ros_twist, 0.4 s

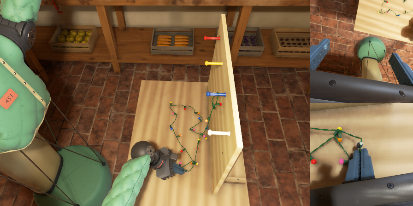R 764 -133 848, 67 1 -74, 11 -99 9, 2. L 656 344 1377, 0 0 -100, 0 -100 0, 110. Camera 745 -472 1777, -10 59 -80, 99 10 -6

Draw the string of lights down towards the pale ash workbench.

right_twist: {linear: {x: 0.001, y: -0.001, z: -0.002}, angular: {x: 0.00, y: 0.00, z: 0.00}}
right_gripper: {position: 0.000}
left_twist: {linear: {x: 0.000, y: 0.000, z: 0.000}, angular: {x: 0.00, y: 0.00, z: 0.00}}
left_gripper: {position: 0.110}
